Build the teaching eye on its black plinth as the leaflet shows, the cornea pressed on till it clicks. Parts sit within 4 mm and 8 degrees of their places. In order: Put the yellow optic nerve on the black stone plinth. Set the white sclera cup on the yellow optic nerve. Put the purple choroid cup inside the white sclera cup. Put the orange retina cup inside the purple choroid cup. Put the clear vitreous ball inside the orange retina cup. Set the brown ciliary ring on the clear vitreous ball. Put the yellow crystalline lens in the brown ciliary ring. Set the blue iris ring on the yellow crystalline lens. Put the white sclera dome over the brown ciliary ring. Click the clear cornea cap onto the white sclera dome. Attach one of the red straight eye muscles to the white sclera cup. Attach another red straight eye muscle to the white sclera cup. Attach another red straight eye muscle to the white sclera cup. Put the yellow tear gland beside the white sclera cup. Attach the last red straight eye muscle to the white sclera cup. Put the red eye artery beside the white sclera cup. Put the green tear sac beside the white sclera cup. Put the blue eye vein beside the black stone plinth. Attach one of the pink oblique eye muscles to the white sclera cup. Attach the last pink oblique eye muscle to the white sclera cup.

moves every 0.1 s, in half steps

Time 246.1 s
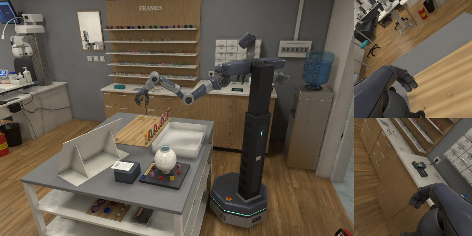C522 R656641822495599515467484593054t515512625i524581625m506581626r490541566l479539560e739624778 L434644675503600502597497478045t515483624i524423625m506423625r490460566l479461560e518636678

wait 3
L504498499
hold
hold
L506508523500516500500
L511516547502532499500
L514522556502538499500
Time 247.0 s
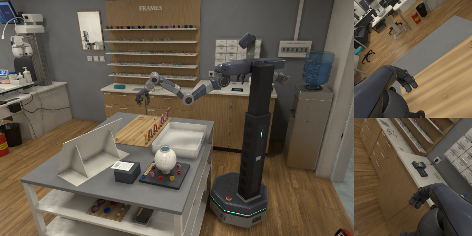C522 R656641822495599515467484593054t515512625i524581625m506581626r490541566l479539560e739624778 L435646681504600502594497466045t515483624i524423625m506423625r490460566l479461560e518637679

L517522553502538499500
L519522553502538499500
L520522550502538499500
L522524548502538499500
L524524547502538501500
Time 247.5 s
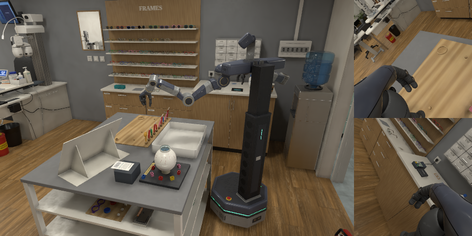C522 R656641822495599515467485593054t515512625i524581625m506581626r490541566l479539560e739624778 L439653695505600502576497435045t515483624i524423625m506423625r490460566l479461560e519640683

L524526543502538501500
L528526540502538499500
L530528539502538499500
L529528538502538499500
L530530533502538499500
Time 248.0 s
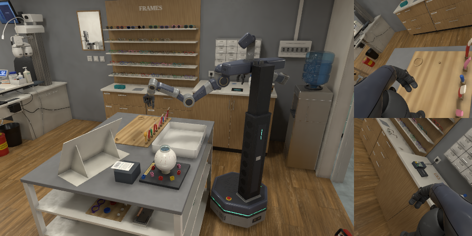C522 R656641822495599515467485593054t515512625i524581625m506581626r490541566l479539560e740624778 L446661707505600501547499412045t515483624i524423625m506423625r490460566l479461560e521643686

L531530531502538499500
L531532529502538499500
L530532525502538499500
L531536522502538499500
L533538520502538499500
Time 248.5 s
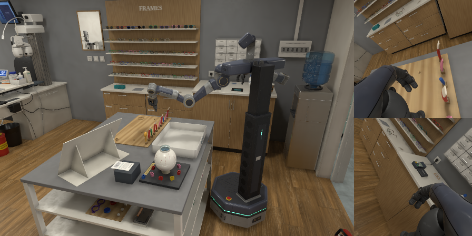C522 R656641822495599515467485593054t515512625i524581625m506581626r490541566l479539560e740624778 L454670715506600500513500401045t515483624i524423625m506423625r490460566l479461560e522645688

L532540518502538499500
L531542516502536499500
L528546513501536502500
L527548507501534502500
L522548504502524499500
